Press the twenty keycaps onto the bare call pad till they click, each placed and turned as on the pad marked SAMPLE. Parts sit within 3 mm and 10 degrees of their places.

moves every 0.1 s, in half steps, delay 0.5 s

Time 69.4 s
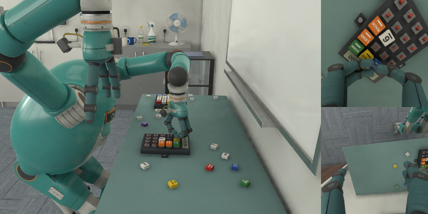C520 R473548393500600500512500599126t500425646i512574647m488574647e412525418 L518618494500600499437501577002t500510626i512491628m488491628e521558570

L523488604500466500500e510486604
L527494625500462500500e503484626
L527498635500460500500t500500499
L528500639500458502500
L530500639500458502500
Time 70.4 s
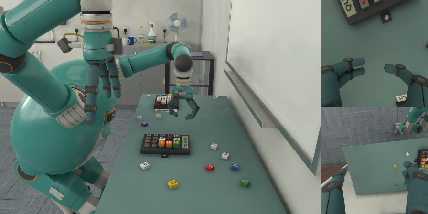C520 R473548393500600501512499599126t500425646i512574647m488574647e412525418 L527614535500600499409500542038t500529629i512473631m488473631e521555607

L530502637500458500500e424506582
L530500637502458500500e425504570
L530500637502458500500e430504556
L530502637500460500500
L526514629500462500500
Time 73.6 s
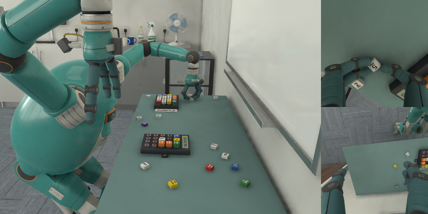C520 R473548393500600500512500599126t500425646i512574647m488574647e413525418 L547625627500600500416500445018t500520629i512485630m488485631e481560661

L481440441500454500500t500493497i500505497m500506497
L473454412500434500500e519484486
L466474391500420500500t500494497
L462488383500416500500i500505498m500505497
L462498383500416500500i500504498
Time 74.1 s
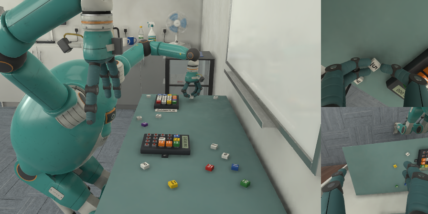C520 R473548393500600500512500599126t500425646i512574647m488574647e413525418 L546620625500600500420500440018t500520630i512486631m488485631e481559661

L464500381498416500500e556488455
L463500379498414500500t500495498e559480444
L462500381500414500500m500505498
L462500383500414500500
L463500379498414498500
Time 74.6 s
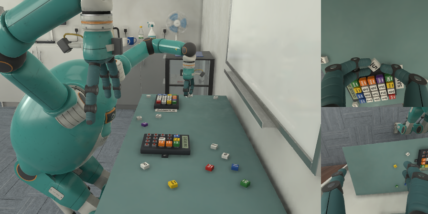C520 R473548393500600500512500599126t500425646i512574647m488574647e413525418 L537611595501600501481501402018t500520630i512486631m488485631e491556654

L461500377498412498500e555474404
L460500374498410500500e548468393
L460498372498408500500e540466381
L459500370498408500500
L459500370498408498500
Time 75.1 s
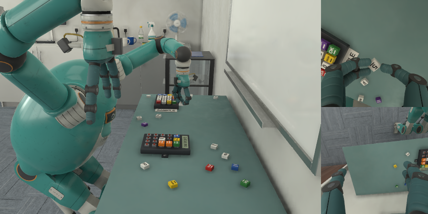C520 R473548393500600500512500599126t500425646i512574647m488574647e413525418 L527611566500600501550501414018t500520630i512486631m488485631e504552640

L457500370498406498500
L457498370498406498500
L462502379498412500500e481478377
L467508397498420500500e475482393
L478510427498440498500
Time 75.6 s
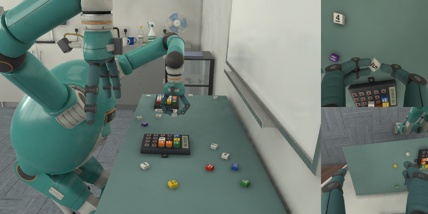C520 R473548393500600500512500599126t500425646i512574647m488574647e413525418 L516611531500600501598500480018t500520630i512486631m488485631e517544609

L487510460498466498500
L497506484498484500500
hold
hold
L500500500
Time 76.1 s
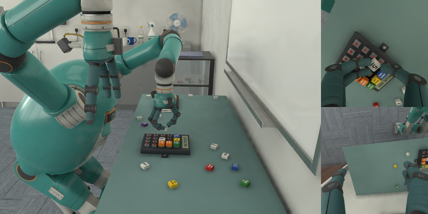C520 R473548393500600500512500599126t500425646i512574647m488574647e412525418 L505613498500600501580499560018t500520630i512486631m488485631e513537570

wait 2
L498512500
L498522500500498500500
L498522500
L500514500
L500508500
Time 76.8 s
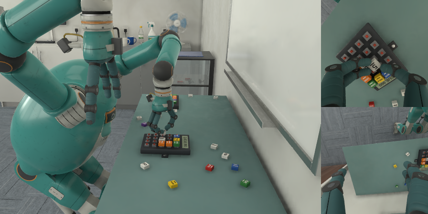C520 R473548393500600500512500599126t500425646i512574647m488574647e412525418 L505613496500600500576500566018t500520630i512486631m488485631e513538568

hold
hold
Lt500496498i500503499m500503499
Lt500499500i500501500m500501500
L500500500t500501500i500499500m500499500
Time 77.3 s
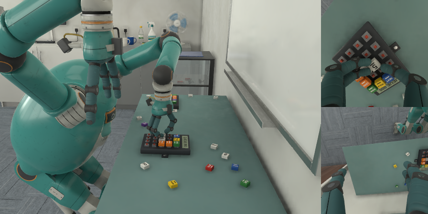C520 R473548393500600500512500599126t500425646i512574647m488574647e412525418 L504618496500600500575500566018t500520630i512486631m488485631e514539568

Lt500502500i500498500m500498500
hold
Lt500500499
Lt500499500
L498496500m500499500
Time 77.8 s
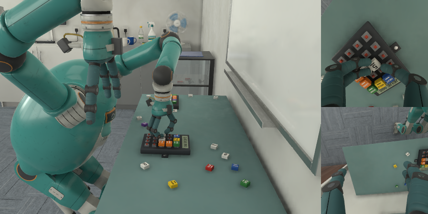C520 R473548393500600500512500599126t500425646i512574647m488574647e412525418 L504618496500600500575500566018t500521630i512486631m488486631e514539568

L498492498
Lt500499500i500498500m500498500
hold
Lt500498499
hold
Lt500495500i500504500m500504500
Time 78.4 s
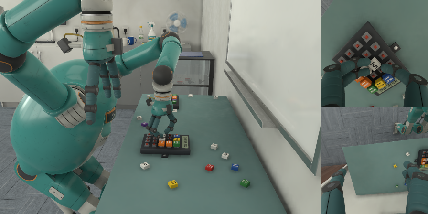C520 R473548393500600500512500599126t500425646i512574647m488574647e412525418 L504617496500600500575500566020t500521630i512484631m488484631e513539568

Lt500494500i500505500m500505500
Li500505500m500505500
Lt500496500i500504500m500505500
Lt500501500i500501500m500501500
Lt500498498i500503499m500503499
Lt500498500i500501500m500501500
Lt500498499i500502499m500502499
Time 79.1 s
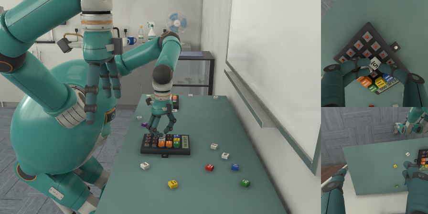C520 R473548393500600500512500599126t500425646i512574647m488574647e412525418 L504617496500600500575500566014t500516630i512485631m488485631e513539568

Lt500495498i500504498m500505498
L500506500t500500501i500500501m500500501
L500514500t500501501i500499501m500499501
L500520500
L500524500
L500524500m500498501
Lt500501502i500498502m500497502
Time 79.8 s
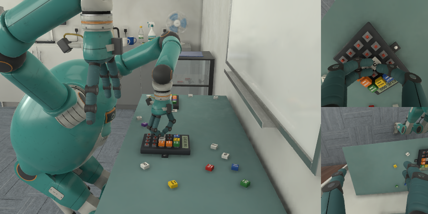C520 R473548393500600500512500599126t500425646i512574647m488574647e412525418 L504617496500600500575500566002t500510628i512491629m488491629e513539568

Lt500501503m500496503
Lt500501502i500499502m500498502
Lt500500501i500499501m500499501
L500506500t500504502i500495502m500495502
L500492502t500511504i500488503m500487503
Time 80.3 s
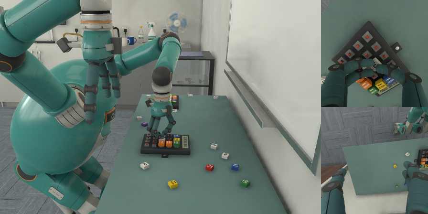C520 R473548393500600500512500599126t500425646i512574647m488574647e412525418 L504618496500600499575500566003t500511627i512491629m488491628e514540568

L502484510t500516503i500483502m500486502
L507484521t500514502i500486501m500486501
L515484552500502500500
L527484584
L534490611500504500500
L538496627500506500500t500500499
L539500631e494502632
L539502631502504500500e481504631
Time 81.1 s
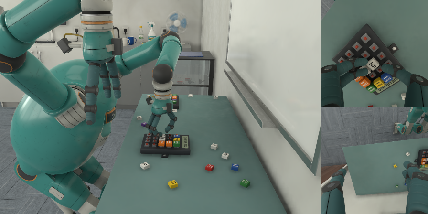C520 R473548393500600501512499599126t500425646i512574647m488574647e412525418 L505616499500600500575500566034t500527631i512475631m488476631e514538574

L539500633502504500500e473514629
L539500633502504502500e463520629
L539500631502504502500e454524618
L537502631502504500500e445528612
L537500631502504500500e437530604
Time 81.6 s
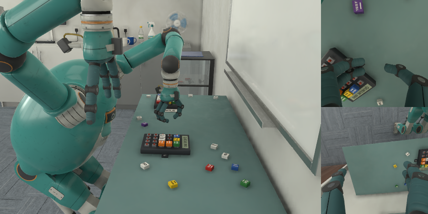C520 R473548393500600501512499599126t500425646i512574647m488574647e412525418 L515614531500600499577500563038t500529630i512473631m488473631e514538608

L539500633502506500500e432528591
L539500633
L539500631500504500500
L539502631500504502500
L539500633502504502500
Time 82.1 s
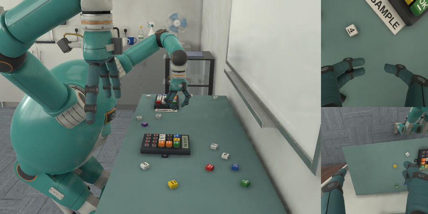C520 R473548393500600501512499599126t500425646i512574647m488574647e412525418 L524614564500600499580500560038t500529630i512473631m488473631e504543635

L539500631502506500500
L538500629
L538502627502504500500
L537508621502504500500
L529522594502504500500
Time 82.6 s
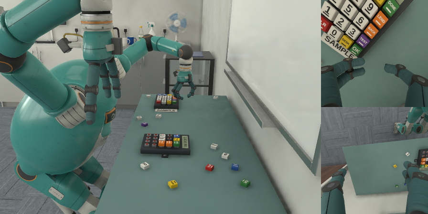C520 R473548393500600501512499599126t500425646i512574647m488574647e412525418 L536614603500600499582501557038t500529630i512473631m488473631e482553659

L520534563502504498500
L511534532
L505524511
L502510500
hold
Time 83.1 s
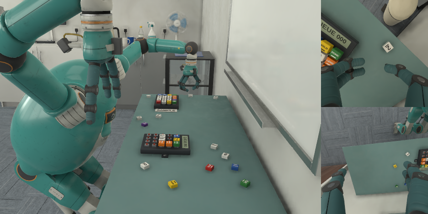C520 R473548393500600501512499599126t500425646i512574647m488574647e412525418 L546615635499600499585501553038t500529630i512473631m488473631e476556663

hold
L500500500
hold
hold
L500510500500502500500t500494500i500506500m500505500
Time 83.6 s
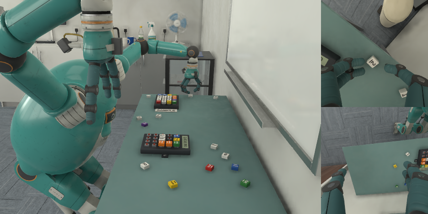C520 R473548393500600500512500599126t500425646i512574647m488574647e412525418 L548621644500600500585500552038t500529630i512473631m488473631e476558663

L502518498500504500500
L502520498m500505500
L502514500i500506500m500505500
L500508500t500498500i500506500m500505500
Lt500498500i500506500m500505500
Lt500497500i500506500m500505500
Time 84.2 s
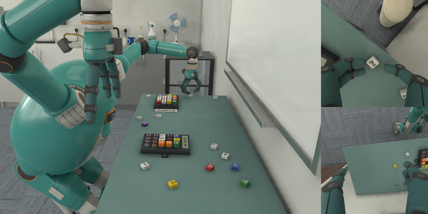C520 R473548393500600500512500599126t500425646i512574647m488574647e413525418 L549623644500600500586500551031t500524630i512477631m488476631e476558663

Lt500496500i500506500m500505500
Lt500499500i500506500m500505500
Lt500498498i500503498m500502499
Lt500493495i500506495m500505496
Lt500487493i500509494m500508495
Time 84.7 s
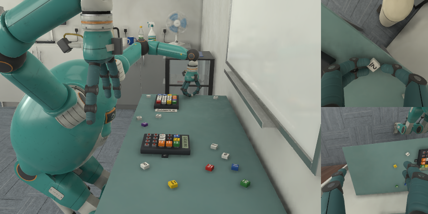C520 R473548393500600500512500599126t500425646i512574647m488574647e413525418 L549625644500600500586500550021t500521630i512484631m488483631e476558663

L500500500t500488494m500509495
L500490500t500491496i500508496m500508496
L497478497t500492496i500506496m500506496
L491456479t500493497i500506497m500506497
L486438456500498500500t500494497i500505497m500505497
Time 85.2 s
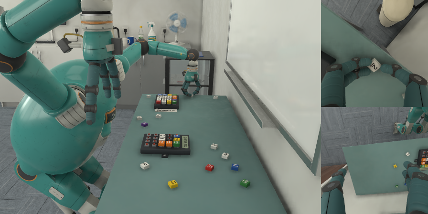C520 R473548393500600500512500599126t500425646i512574647m488574647e413525418 L549625644500600500586500550018t500520629i512486631m488485631e476558663

L475444422t500495497
L464464393500496502500i500504498m500504498
L459482376500496502500t500495498
L455494371500496500500
L455500369498494500500t500496498e541482473
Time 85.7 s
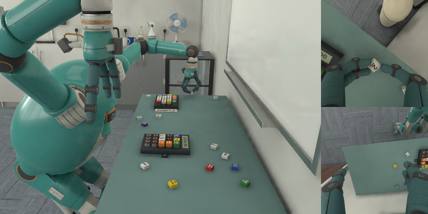C520 R473548393500600500512500599126t500425646i512574647m488574647e413525418 L547618641501600500586500551018t500520630i512486631m488485631e476558663

L457500366498494500500i500503498
L457500366498496500500
L455502369498496502500m500503498
L455500369498496502500e571470429
L457500366498496500500e572466415
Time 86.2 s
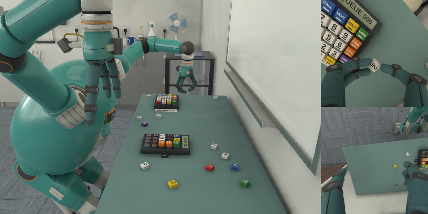C520 R473548393500600500512500599126t500425646i512574647m488574647e413525418 L536611606501600500584499554018t500520630i512486631m488485631e482554659

L457498366498494500500e571470401
L455500367498494500500e564472392
L455500367498494500500
L455498367
L457500368498496500500
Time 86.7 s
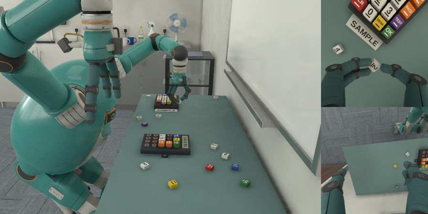C520 R473548393500600500512500599126t500425646i512574647m488574647e413525418 L524611573500600500582500557018t500521630i512486631m488485630e497549646

L457500366498496498500e519480363
L455500369498496498500
L456500372498494500500
L460504384
L466510401500496500500
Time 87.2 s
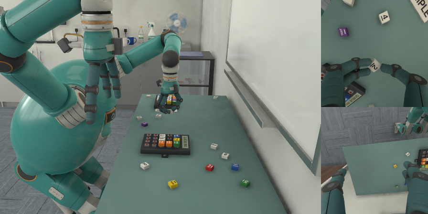C520 R473548393500600500512500599126t500425646i512574647m488574647e412525418 L512611537500600501579500561018t500521630i512486631m488485630e514541615

L478510435
L489508468
hold
hold
L500500500498500500500
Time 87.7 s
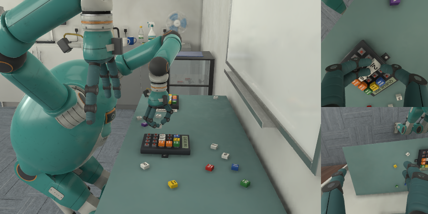C520 R473548393500600500512500599126t500425646i512574647m488574647e413525418 L500612503500600501577500564018t500521630i512486631m488485630e516539578

hold
hold
hold
L500512502500496500500
L498524502500494500500
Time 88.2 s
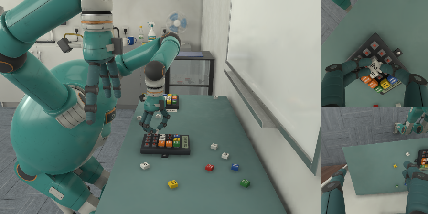C520 R473548393500600500512500599126t500425646i512574647m488574647e413525418 L498613497500600500576500565018t500521630i512486631m488485630e514540568

L498522500
L500514500
L500508500
hold
hold
Lt500498499i500501499m500502499
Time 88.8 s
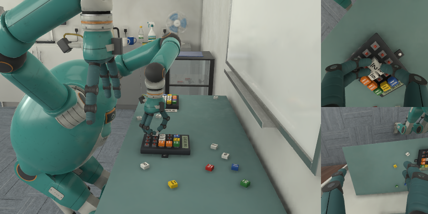C520 R473548393500600500512500599126t500425646i512574647m488574647e413525418 L497617497500600500574500567018t500521630i512486631m488485630e515541568

L500500500t500500501i500501500m500501500
L500498498t500502500i500498500m500498500
L499494496
L499492496t500501500i500497500
Lt500498500i500497500
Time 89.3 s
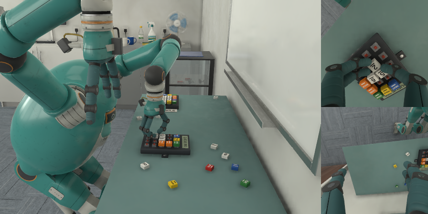C520 R473548393500600500512500599126t500425646i512574647m488574647e413525418 L497618497500600500574500567018t500521629i512486630m488485630e515542568

Lm500499500
Lt500498500
hold
L500498500t500499500
L502494500
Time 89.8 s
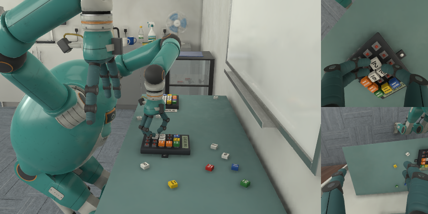C520 R473548393500600500512500599126t500425646i512574647m488574647e413525418 L497617496500600500574500567021t500522630i512484631m488483630e514541567

L502492500
hold
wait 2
Lt500495500i500505500m500505500
hold
Lt500495500i500505500m500505500
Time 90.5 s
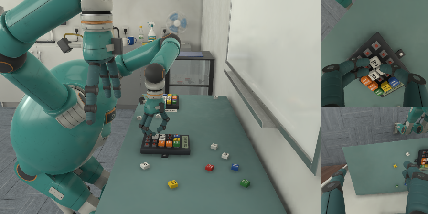C520 R473548393500600500512500599126t500425646i512574647m488574647e413525418 L497616496500600500574500567020t500519630i512482631m488482630e514541568

Lt500500499i500501499m500501499
Lt500496497i500504498m500503498
Lt500500499i500501500m500501500
Lt500497498i500503499m500503499
Lt500500502i500499501m500500501
L500502500t500499500i500501500m500501500
L500508500t500501502i500499501m500499501
L500510500
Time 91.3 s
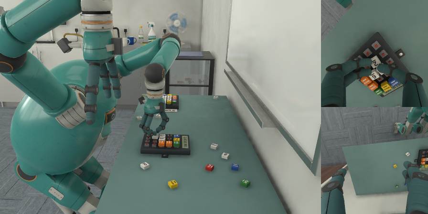C520 R473548393500600500512500599126t500425646i512574647m488574647e413525418 L497616496500600500574500567008t500513628i512488629m488488629e514541568

L500510502
L500508502500494500500
L500504500500484500500
L498502500500478500500
L498502500500476500500
L500502500500480500500
hold
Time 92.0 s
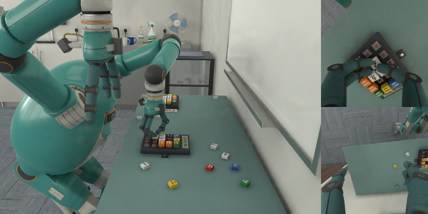C520 R473548393500600500512500599126t500425646i512574647m488574647e413525418 L497617496500600500574500567007t500513630i512489630m488488630e514542567

Li500499501
hold
hold
L500498500t500508501i500492500m500494500
L500494500t500509501i500491500
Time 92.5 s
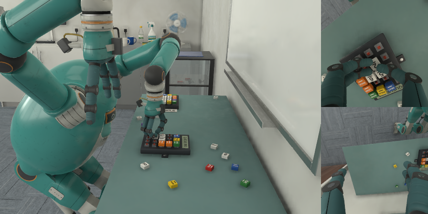C520 R473548393500600500512500599126t500425646i512574647m488574647e413525418 L497618496500600500561500580007t500513629i512489630m488488630e514540567

hold
Lt500501499i500498500
L500498500i500501500
hold
Lt500499500
hold
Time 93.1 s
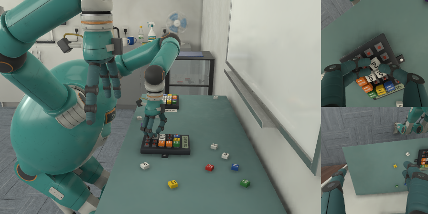C520 R473548393500600500512500599126t500425646i512574647m488574647e413525418 L497617496500600500560500580020t500520630i512482630m488484630e514540567

hold
Lt500495500i500505500m500505500
hold
Li500505500
Lt500497500i500504500m500504500
Lt500497500
Lt500500499m500501500
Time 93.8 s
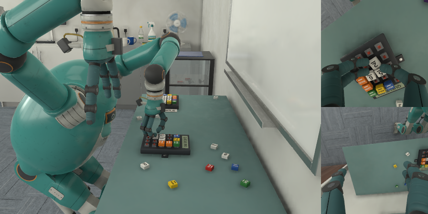C520 R473548393500600500512500599126t500425646i512574647m488574647e413525418 L497617496500600500560500580018t500518629i512483630m488483630e514540567

Lt500496497i500504498m500504498
Lt500499500i500501500m500501500
L500504500t500497499i500503499m500503499
L500512500t500502502i500499501m500499501
L500518500t500501502
L500522500
L500524500m500498502
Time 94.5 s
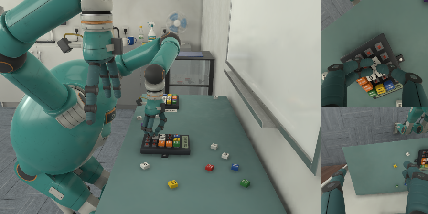C520 R473548393500600500512500599126t500425646i512574647m488574647e413525418 L497617496500600500560500580004t500512628i512490630m488490630e514540567

Li500498502
L500522500t500501503i500497503m500497503
hold
Lt500501504m500496503
L500514500t500512505i500485504m500485503
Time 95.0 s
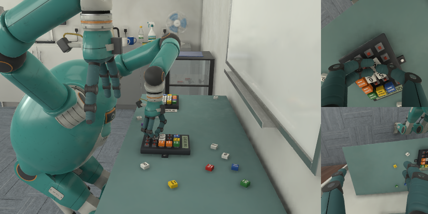C520 R473548393500600500512500599126t500425646i512574647m488574647e413525418 L497618496500600499560500580003t500511627i512491629m488491629e514541567

L500498500t500522504i500480503m500477503
L503488503t500526504i500476503m500474502
L507486513500496500500t500522502i500486500m500489500
L519486533500492500500t500506500i500497499m500500499
L535484558500488500500t500495499i500503499m500505499e508482564
L551486585500484500500t500492498
L563492603500480500500t500494499
L567500612500480500500t500497499
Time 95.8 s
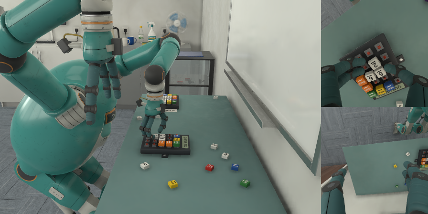C520 R473548393500600501512499599126t500425646i512574647m488574647e413526418 L498617497500600500560500580045t500532631i512471632m488469632e514540567

L568502614500480500500i500501500
L567500612502480500500
L568500614502478502500
L570500614500478502500e474512598
L570500614500480500500
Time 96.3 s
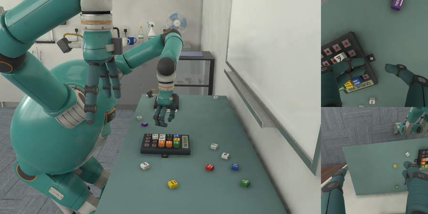C520 R473548393500600501512499599126t500425646i512574647m488574647e412525418 L512614520500600499546500589040t500529630i512472631m488472631e516538594

L567498612502480500500
L568500614502480500500
L567502612502480500500
L567502612502480500500e469516554
L569500612502480500500e471510543
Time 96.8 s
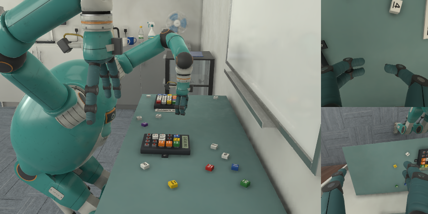C520 R473548393500600501512499599126t500425646i512574647m488574647e412525418 L529614548499600499530501595039t500529629i512473631m488473631e513541618

L569498612500478500500
L567500612500478500500
L568502614502480500500
L567500612502480498500
L567500612502480498500
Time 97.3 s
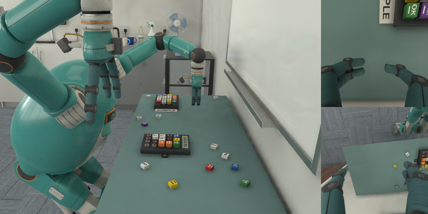C520 R473548393500600501512499599126t500425646i512574647m488574647e413525418 L548614579500600500511500599039t500529629i512473631m488473631e504547638

L567500610502480498500e510508492
L566502606501480496500
L556512590500482490500
L539532567501486484500
L523536542501490484500
